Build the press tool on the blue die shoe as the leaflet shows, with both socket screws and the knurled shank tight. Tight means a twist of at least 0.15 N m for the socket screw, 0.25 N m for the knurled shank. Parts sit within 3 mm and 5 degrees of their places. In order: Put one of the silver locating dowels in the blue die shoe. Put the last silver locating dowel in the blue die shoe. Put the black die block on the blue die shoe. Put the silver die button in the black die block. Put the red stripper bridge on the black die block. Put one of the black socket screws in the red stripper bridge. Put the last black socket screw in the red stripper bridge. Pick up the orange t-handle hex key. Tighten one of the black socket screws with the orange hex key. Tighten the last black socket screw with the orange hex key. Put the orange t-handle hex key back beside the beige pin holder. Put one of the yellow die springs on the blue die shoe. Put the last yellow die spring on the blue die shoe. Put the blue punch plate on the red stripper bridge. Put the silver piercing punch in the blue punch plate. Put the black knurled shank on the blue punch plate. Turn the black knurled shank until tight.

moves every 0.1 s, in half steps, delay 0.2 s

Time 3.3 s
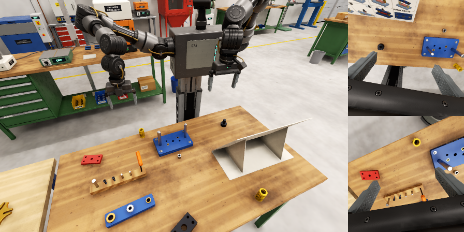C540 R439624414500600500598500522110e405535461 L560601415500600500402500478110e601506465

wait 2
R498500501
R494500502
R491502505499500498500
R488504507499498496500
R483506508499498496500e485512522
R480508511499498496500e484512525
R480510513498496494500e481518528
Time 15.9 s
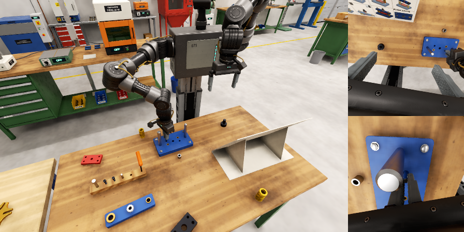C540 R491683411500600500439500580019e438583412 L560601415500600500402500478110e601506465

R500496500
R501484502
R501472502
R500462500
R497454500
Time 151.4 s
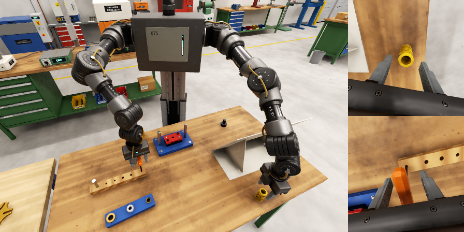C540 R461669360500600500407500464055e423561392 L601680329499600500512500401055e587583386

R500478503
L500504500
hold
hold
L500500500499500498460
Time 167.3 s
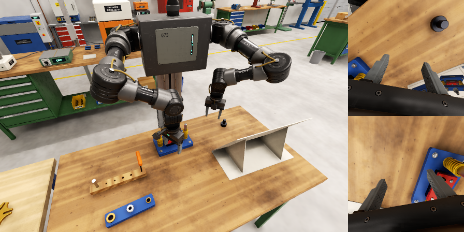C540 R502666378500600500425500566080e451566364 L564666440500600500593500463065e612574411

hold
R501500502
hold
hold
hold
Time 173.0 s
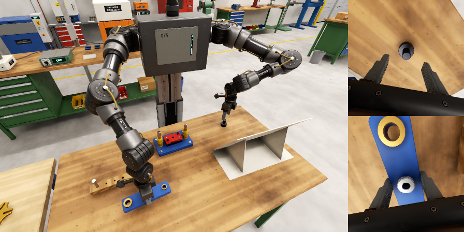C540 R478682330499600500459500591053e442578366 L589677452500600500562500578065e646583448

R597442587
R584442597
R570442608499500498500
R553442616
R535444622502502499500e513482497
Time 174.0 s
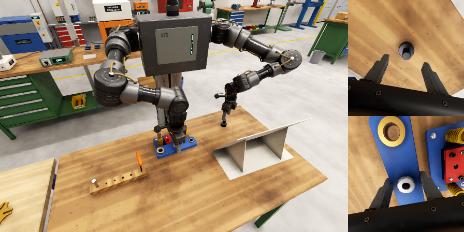C540 R505660382500600499462501593053e454566365 L589677452500600500562500578065e646583448

R481466622501500502500e560466508
R483482605e570474514
R490498574501500502500e558486513
R495510542e533504510
R496512518
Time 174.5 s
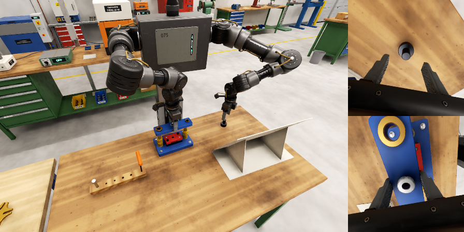C540 R501655409500600499463501593053e468559367 L589677452500600500562500578065e646583448

hold
R498494501
hold
hold
hold
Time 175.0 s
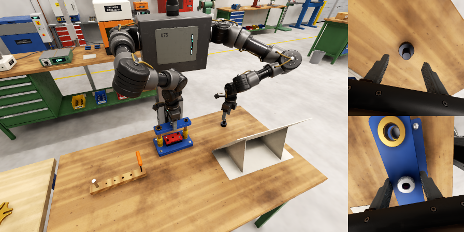C540 R501658411500600500463500593053e469562368 L589677452500600500562500578065e646583448

hold
hold
hold
R500488503
hold
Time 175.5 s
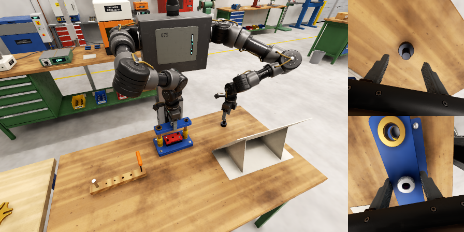C540 R501658411500600500463500593053e469562368 L589677452500600500562500578065e646583448

hold
R500490503
hold
R500498503
R498504504
R498508504
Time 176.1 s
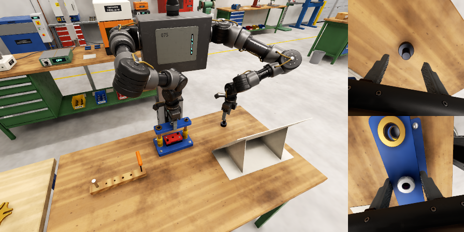C540 R501659411500600500463500593053e470562368 L589677452500600500562500578065e646583448

R498508501
R500518500
R501534502
R501536502
R501528502
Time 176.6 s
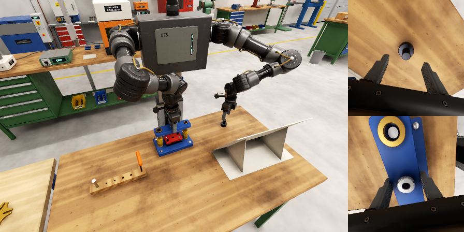C540 R501666411500600500463500593053e469569368 L589677452500600500562500578065e646583448

R501518502
R501510502
R501500502
hold
hold
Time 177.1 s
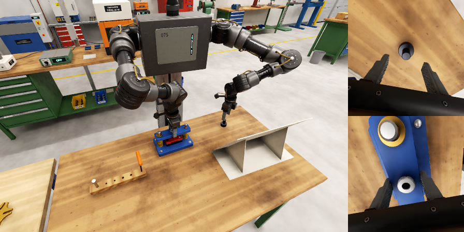C540 R501672411500600500463500593053e468575369 L589677452500600500562500578065e646583448

R501502502500500500515
hold
hold
hold
R497492500
R497474500
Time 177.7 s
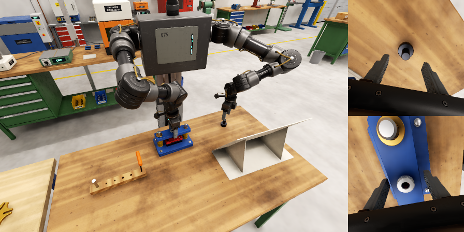C540 R501673412500600500463500593068e468575369 L589677452500600500562500578065e646583448

R497460500
R497460500e506460495
R483468495
R460478485
R428488473
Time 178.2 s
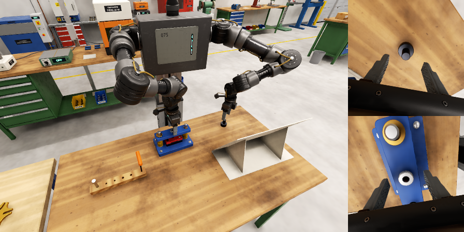C540 R500665411500600500463500593068e468568368 L589677452500600500562500578065e646583448

R401496461
R381500456
R377502454e338492495
R376504450e328490511
R381506443500500500500e327484527
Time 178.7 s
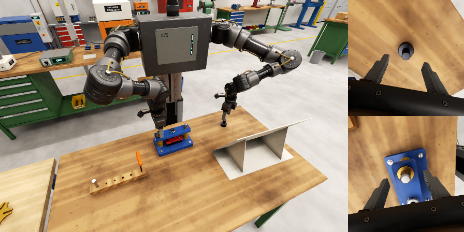C540 R476664402500600500463500593068e438566364 L589677452500600500562500578065e646583448

R384506437e327490545
R387504428e331496560
R392504425
R396504417
R404504410
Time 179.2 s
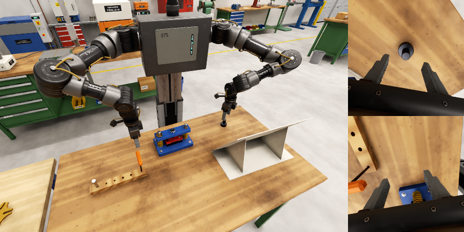C540 R447665385500600500463500593068e396564375 L589677452500600500562500578065e646583448

R409504404
R412504399
R420506395
R423510393e497496502
R427518397e513500490
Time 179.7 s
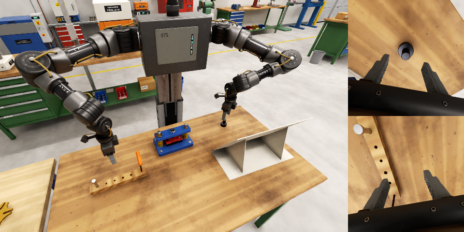C540 R425666361500600501463499593068e381561385 L589677452500600500562500578065e646583448

R438530412e524512481
R456542435
R476546463
R490538485
R496524498
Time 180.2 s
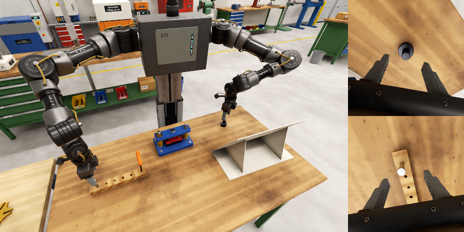C540 R411674341500600501463499593068e386565381 L589677452500600500562500578065e646583448

R501510502
hold
hold
hold
hold
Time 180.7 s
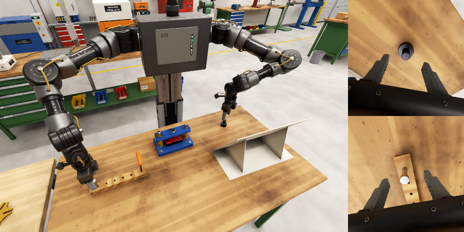C540 R411678341500600500463500593068e387567381 L589677452500600500562500578065e646583448

R500500500
hold
R499500498
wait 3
R501500502500500500460
R501500502500500500460
R500500500500500500460
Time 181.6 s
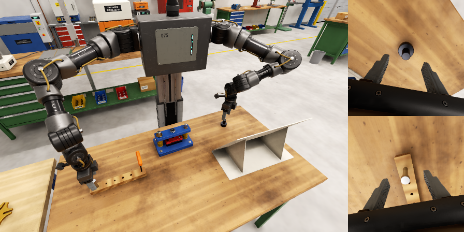C540 R411678341500600500463500593068e387567381 L589677452500600500562500578065e646583448

R500500500500500500460
R500500500500500500460
hold
R500498500
hold
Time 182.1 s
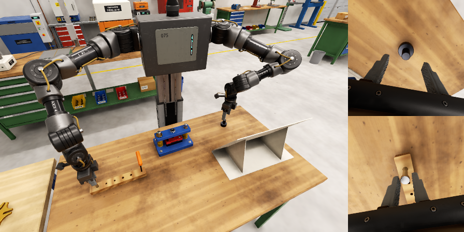C540 R411678341500600500463500593017e387567381 L589677452500600500562500578065e646583448

R500490500
R500474500
R500460500
R501458502
R508452507
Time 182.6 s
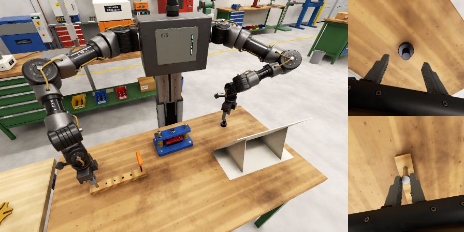C540 R411675341500600500463500593017e386565381 L589677452500600500562500578065e646583448

R520436515
R539424530e485452510
R563418547
R582424562
R593434572
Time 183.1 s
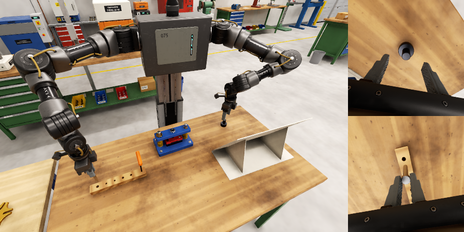C540 R416660345500600500463500593017e382555384 L589677452500600500562500578065e646583448

R598444576
R599452577e537472473
R602458577e553470463
R604462581
R606468582
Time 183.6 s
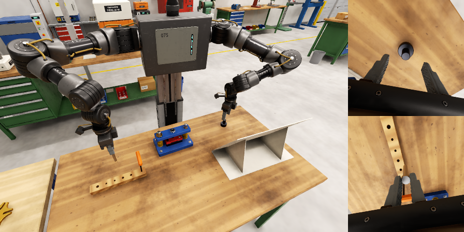C540 R439644363500600499463501593017e389548379 L589677452500600500562500578065e646583448

R607476584
R609484582e621484450
R610490584e642486454
R610496584e655492461
R608502585e668488474
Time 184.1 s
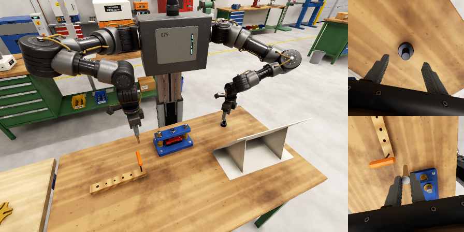C540 R465638383500600499463500593017e416544368 L589677452500600500562500578065e646583448

R608510585e677484488
R606514582e673494503
R595522575e654516514
R581532564e627534519
R555536543
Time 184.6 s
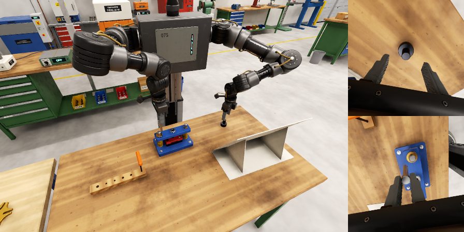C540 R492640404499600500463500593017e458543366 L589677452500600500562500578065e646583448

R527532522
R508524507
hold
hold
hold
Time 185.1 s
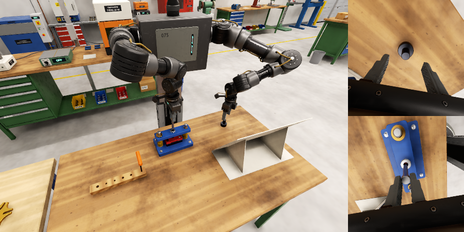C540 R501647412500600500463500593017e470550368 L589677452500600500562500578065e646583448

hold
R498508501
R498518501
R497524500
R499526498
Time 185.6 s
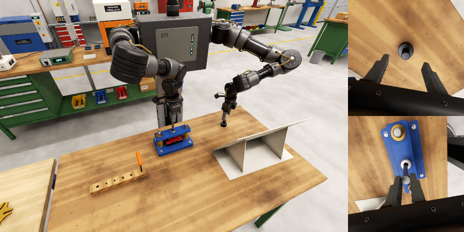C540 R501648412500600500463500593017e470552368 L589677452500600500562500578065e646583448

R500540500
R500554500
R500560500
R500554500
R500540500
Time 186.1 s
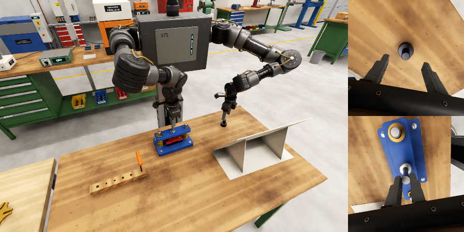C540 R501659412500600500463500593017e470563368 L589677452500600500562500578065e646583448

R500526500
R500514500
hold
hold
R500502500500500500515
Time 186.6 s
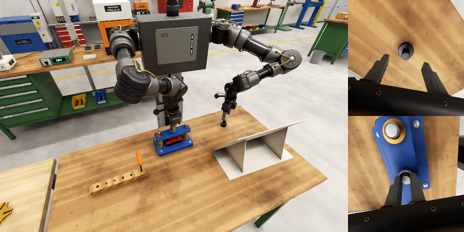C540 R501666412500600500463500593017e469569368 L589677452500600500562500578065e646583448

hold
hold
hold
L500502500
R498492501 L497514500
R498486501 L496528501
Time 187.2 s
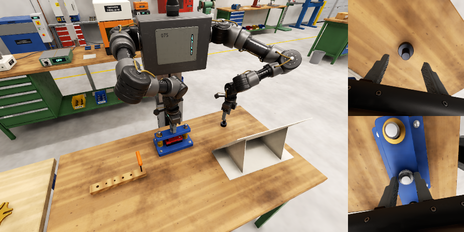C540 R501666411500600500463500593032e469569368 L589677452500600500562500578065e646583448

R500482500 L497544502
R500484500e504480499 L498556501
L500558500
L500552500
R500500500 L500538500
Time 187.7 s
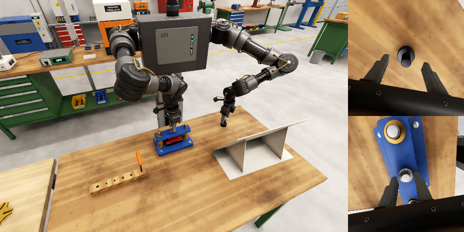C540 R501663411500600500463500593032e470565368 L588687452501600500562500578065e645591451

R500500500 L500524500
L500512500
hold
hold
hold
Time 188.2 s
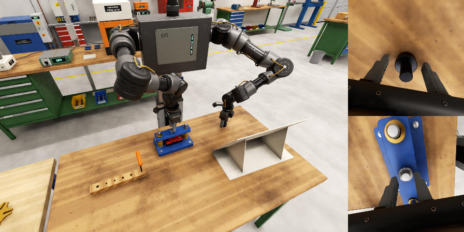C540 R501663412500600500463500593032e470565368 L588694452500600500562500578065e645594454

L498500501501500502460
L498500501501500502460
L500500500500500500460
hold
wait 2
L498498501500500500460
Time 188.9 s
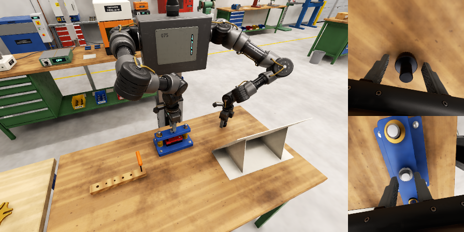C540 R501663412500600500463500593032e470565368 L588694452500600500562500578065e645594454

L500498500500500500460
L500500500500500500490
L500500500500500500490
R500494500 L498494501500500500490
R499486498 L498482501
R496480488 L492464496500494500500
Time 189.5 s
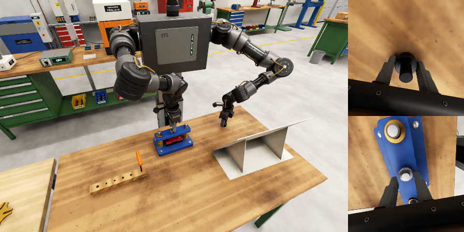C540 R501663412500600500463500593032e470565368 L588694452500600500562500578041e645594454

R492482468 L477446490500486500500e483474450
R486490440 L454432478500476500500e458470408
R476498412 L430422466502462499500
R470502391 L411420458502450499500
R468504382 L402424453502444499500
